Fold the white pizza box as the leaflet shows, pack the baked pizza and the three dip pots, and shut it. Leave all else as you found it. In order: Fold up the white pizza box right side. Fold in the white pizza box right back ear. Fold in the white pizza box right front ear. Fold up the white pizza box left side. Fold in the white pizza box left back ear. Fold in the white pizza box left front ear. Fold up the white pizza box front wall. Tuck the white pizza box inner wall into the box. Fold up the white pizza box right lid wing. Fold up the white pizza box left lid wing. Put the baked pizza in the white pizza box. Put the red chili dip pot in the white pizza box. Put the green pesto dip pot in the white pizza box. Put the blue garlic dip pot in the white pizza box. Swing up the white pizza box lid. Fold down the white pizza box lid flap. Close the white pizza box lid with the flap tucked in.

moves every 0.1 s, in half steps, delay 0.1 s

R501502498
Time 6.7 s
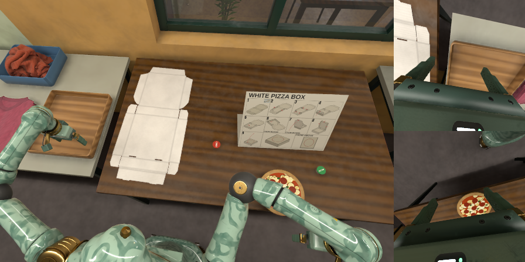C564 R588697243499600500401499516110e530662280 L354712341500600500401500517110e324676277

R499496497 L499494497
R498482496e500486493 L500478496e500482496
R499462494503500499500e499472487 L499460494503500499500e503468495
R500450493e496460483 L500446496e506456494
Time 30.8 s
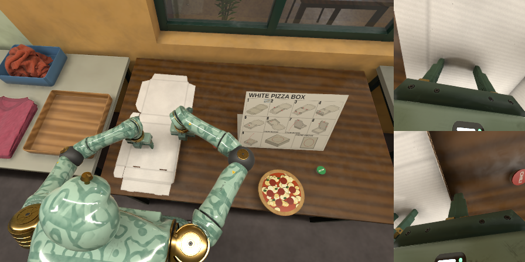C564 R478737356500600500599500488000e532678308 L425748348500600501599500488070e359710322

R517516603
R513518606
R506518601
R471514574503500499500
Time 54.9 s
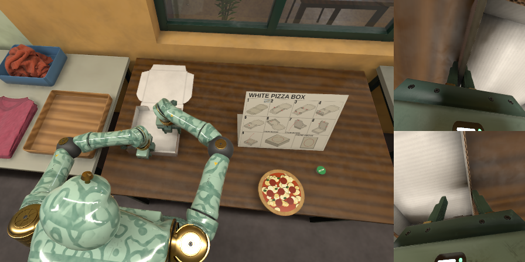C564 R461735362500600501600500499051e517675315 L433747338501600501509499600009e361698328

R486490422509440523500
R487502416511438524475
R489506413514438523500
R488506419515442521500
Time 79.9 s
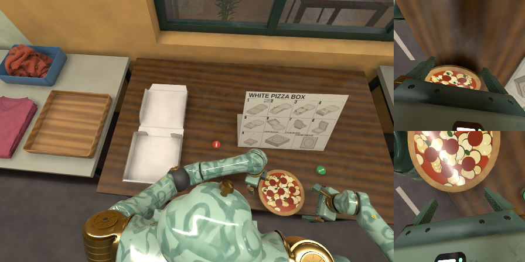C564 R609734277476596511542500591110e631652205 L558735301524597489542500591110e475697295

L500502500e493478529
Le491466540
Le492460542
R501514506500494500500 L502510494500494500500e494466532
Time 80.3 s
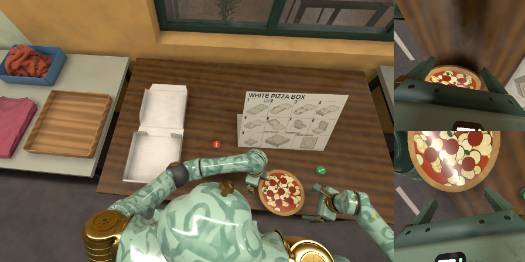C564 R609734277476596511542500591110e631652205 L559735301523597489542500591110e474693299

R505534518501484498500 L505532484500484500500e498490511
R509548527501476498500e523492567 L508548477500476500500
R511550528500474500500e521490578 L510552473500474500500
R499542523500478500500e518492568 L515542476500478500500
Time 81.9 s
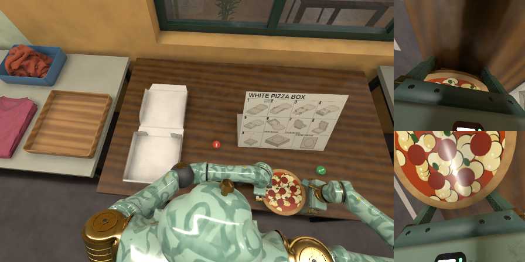C564 R606743285475597506523500597110e635650223 L566744294525597495522500598110e479691297

R459448512502498511500 L474448507496500491500
R440454516504496519500 L457454511495498482500
R422472521505496525500 L442470513493498477500
R414490523505496525500 L433488516495498475500
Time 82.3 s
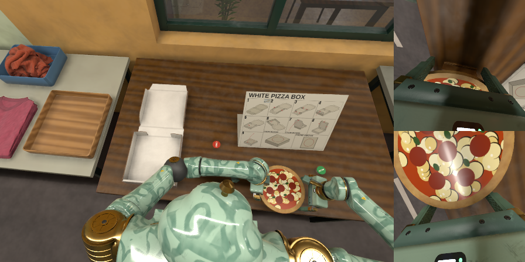C564 R599733287469595507522500598110e635649220 L560733295531595494521499598110e471691303

R410500526505496525500 L428498520495498475500
R410500526505496522500 L426500519493498477500
R411498524505496515500 L423500520495498485500
R415500522 L422502519
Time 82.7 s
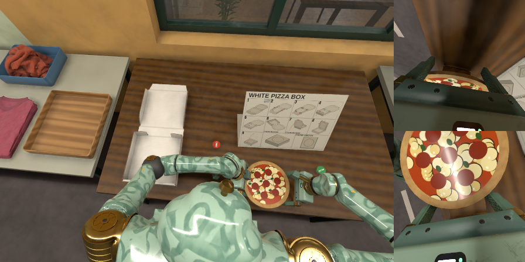C564 R581732292453588509520500598110e636650229 L545732299547588491520500598110e448698306

R417500523e499504573 L420502520500498500500
R418500524500496500500e494502584 L420502520499496502500
R417500525e488504590 L420500520
R417502523500496500500e482506591 L420500520500496500500
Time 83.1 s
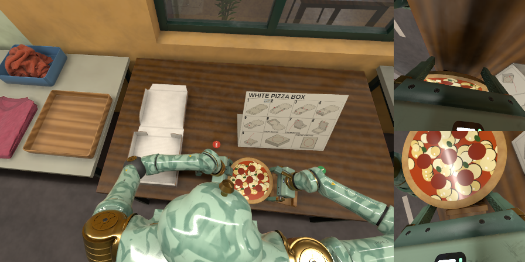C564 R565731297451587510519500598110e635651244 L529732303549587491518500598110e431698306

R417500523502496501500 L420500520
R417500523502494501500 L420500520
R417500523 L420500520500498500500e424486478
R416500524500496500500 L420500520500496500500
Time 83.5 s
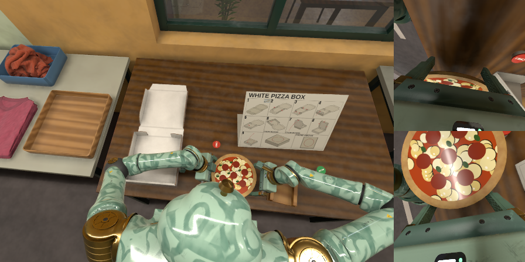C564 R548731302451587509518500598110e631653262 L512732307549587492517500599110e414696304

R417500523500496500500 L420502520
R416500524 L422502521500496500500
R416500524502496501500 L422500521
R416500524502494501500 L422500519500496500500
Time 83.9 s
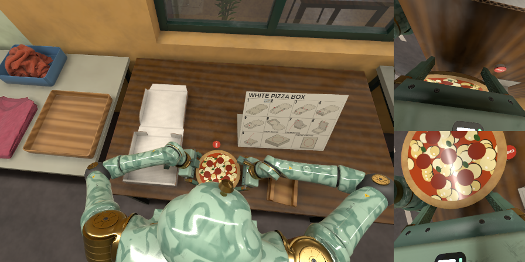C564 R531731306451587508516500599110e621657279 L495732312549587492516500599110e398692298

R417502523e435510568 L422500519
R418502524 L420500520500496500500
R417500525502496501500 L422500521
R417500525 L422500521500496500500
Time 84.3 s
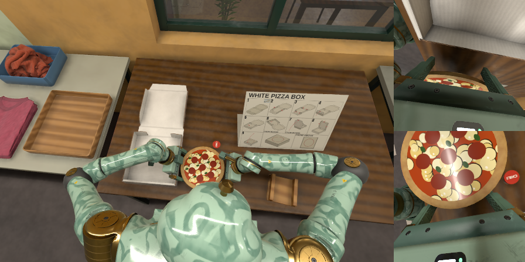C564 R514731311450587507514500599110e608660292 L479732316549587493514500599110e385685291

R418500524500496500500 L422500519
R418500524501496498500 L422500519
R417500525503496499500 L420500520500496500500
R417500525502496501500 L420500520
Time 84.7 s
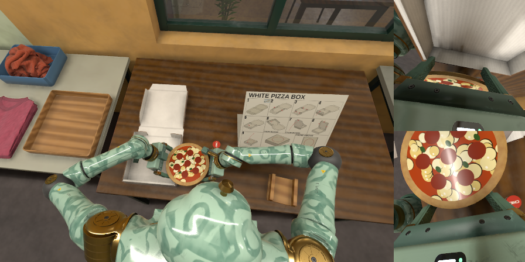C564 R498732316451587506513501599110e593663302 L462732320550587494512500599110e375677283

R418498524502496501500 L420500520
R418500524 L422500519500498500500
R418500524e419500522 L422498519500496500500
R419500527502498501500 L423498520
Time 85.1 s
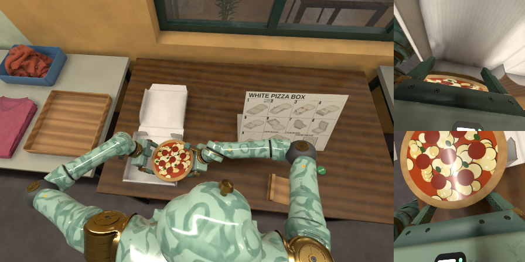C564 R481731321450587505511500599110e577665307 L446732324550587495511500599110e369669276

R419498527502496501500 L423500520
R422498526 L426500519500498500500
R436500518 L440500516
R454500513 L457500511500498500500
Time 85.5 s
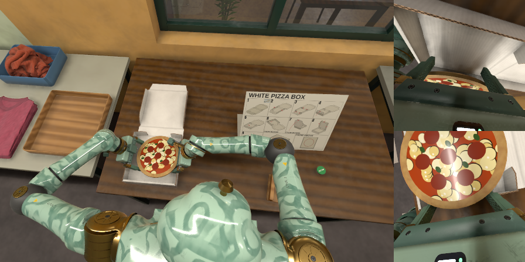C564 R464731326450587504509501600110e561666310 L429732329550587495509500600110e365663272

R477500507 L481500504
hold
R499500502 L501500498
hold
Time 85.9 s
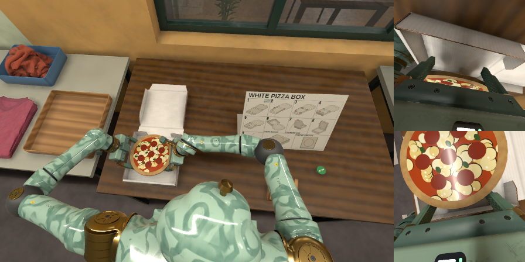C564 R458731327450587504509500600110e554666310 L423732330550586496508500600110e365662271

R499504502500500500500 L501504498
R501522498 L500520496
R500540496 L500540493
R500552493 L499550490
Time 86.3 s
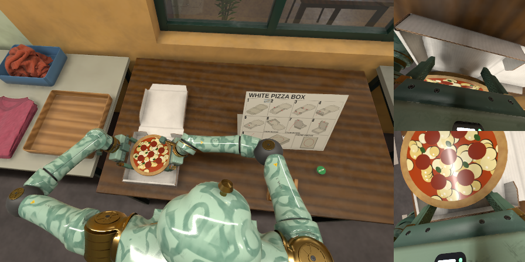C564 R458733327450586504508500600110e554667309 L423733330550587496508500600110e365663271

R500552493 L498552492
R500548496 L500546493
R503540499501500498500 L499538497501500503500
R510524499500500488500 L493524500501500513500
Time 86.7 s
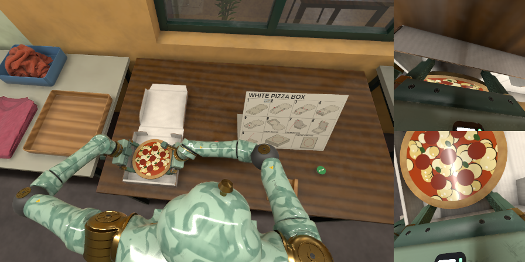C564 R457743326450587504508500600110e552673307 L423744329550586496508500600110e366667271

R515512498498500477500 L486512500502500523500
R518504497498500470500 L481504500504500531500
R518504497497500467500 L483504501505500534500
R518502497497500460500 L483502501503502540500
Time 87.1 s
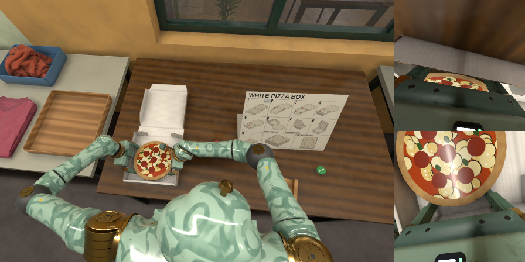C564 R460747326462593503508500600110e547671308 L420747329537593497508500600110e367668272

R517502499496502457500 L486502500504502543500
R510500499497502472500 L490500501503500528500
L496502500
hold
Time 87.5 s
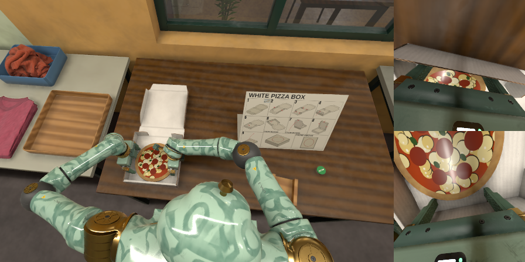C564 R463747326487599501509500600110e535665306 L417747329513599499508500600110e368669275

hold
R500458500500500496500 L500456500501500506500
R504416500500500493500 L504416500502502508497
R526406500500506493500 L530418505502514508500
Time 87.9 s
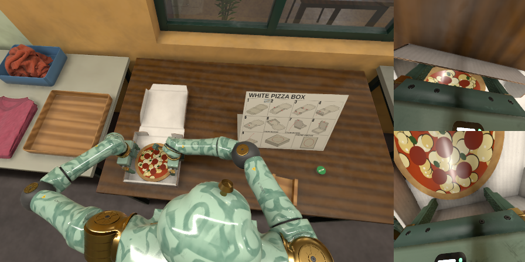C564 R463744326489599501509500600110e535663307 L417744329511599499508500600110e368668275

R550424499502516494497 L560450510501526506500
R575442501504524498500 L588476518502538504497
R590450500506528502497 L603492521503544502500
R598454499506530502500 L611498519503548502497
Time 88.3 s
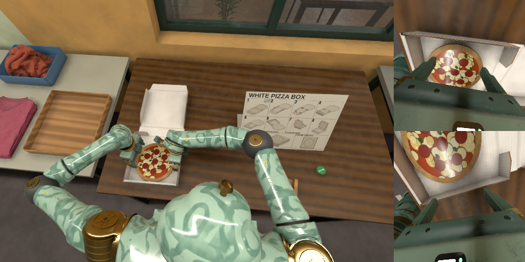C564 R472727326493600504518497598107e544649311 L427732332506600500524499597104e371669282

R598454499506530502497 L610498518503548502500
R597454500506530502500 L609498520502548501497
R597454500507532504497 L609500520502548501500
R598454499507532504500 L610500521503548502497
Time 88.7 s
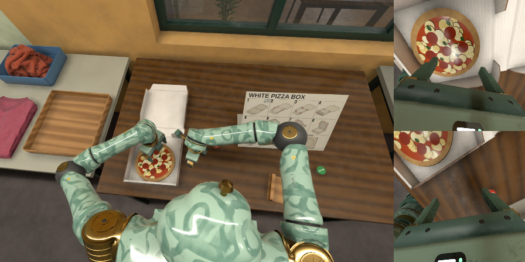C564 R492717326492599511538493592101e565640312 L450731336505600499556498583098e386678297

R598456499507530504497 L609498520503548502500
R598456499507530504500 L609498520502548501497
R598456499507530504497 L609498520502546501500
R598454499506530506500 L609500520502546501497
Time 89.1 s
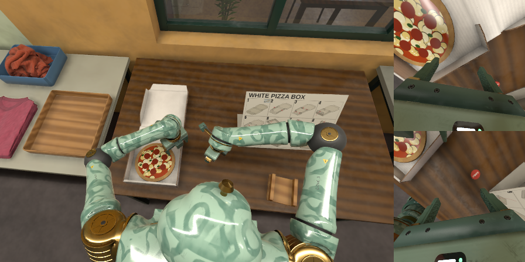C564 R512707327492598518558490581095e586633306 L473730340503600499581498558092e406682310

R598456499506530506497 L609498520503548499500
R597456500506530506500 L609500520502548501497
R597456500507530507497 L609500520502548501500
R597454500506530509500 L607500521502548501497e615498502
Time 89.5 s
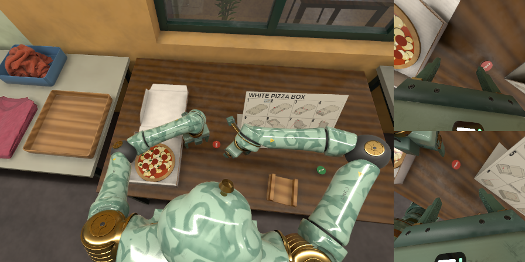C564 R533697327491597524574490566089e605629293 L496730345501600499596499527086e429682317

R598456499506530509497 L601504520503544499500
R595456499506530509500 L577530514503534499497
R594456501506528509497 L547554509503520499500
R594454501506528509500 L518548505501510498497
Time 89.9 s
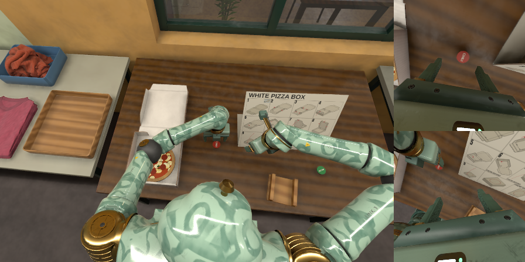C564 R553688328491595531587493548083e622629276 L516732349500600500600500496080e451682316

R594454501506528509497
R595456499506528509500 L497506501501498498497
R590460500506526509497
R557474501505518508500 L500502500500500500497
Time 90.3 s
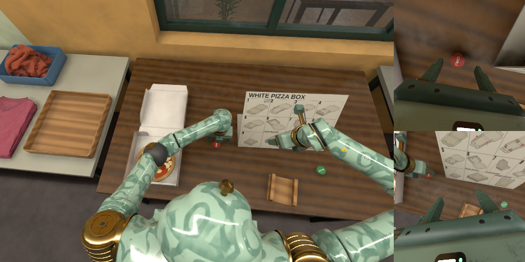C564 R573678328491592537595498530077e631632258 L519737349500600500600500492074e455684314

R521490501501508503497 L500502500500500500500
L497502501500500500497
R497504501501500498497
hold
